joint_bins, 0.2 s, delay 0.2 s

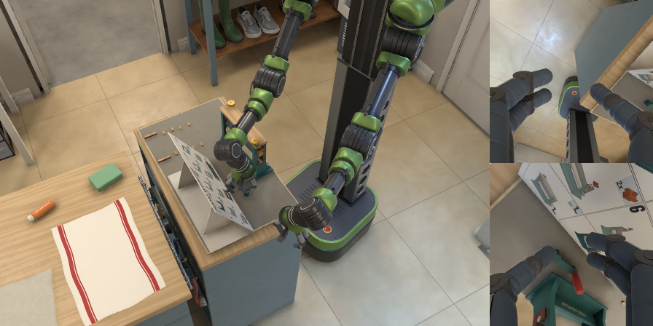R joints -20 48 44 28 -103 71, 668 28 1038, 11 -13 -99, 68 -71 17, 31, tips 0 -25 145, 12 23 146, -12 23 147. L joints 17 54 49 42 -106 96, 730 345 1152, -3 -2 -100, 19 -98 1, 39, tips 0 28 145, 12 -28 147, -12 -28 147. Torso joints 780. Base. Camera 1364 842 2571, -41 -46 -79, -73 69 -2

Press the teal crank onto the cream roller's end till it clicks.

126 135 105 105 126 76 62 128 128 128 128 128 128 128 128 128 128 128 128 128 128 128 81 128 128 128 128 128 128 128 128 128 128 128 128 128
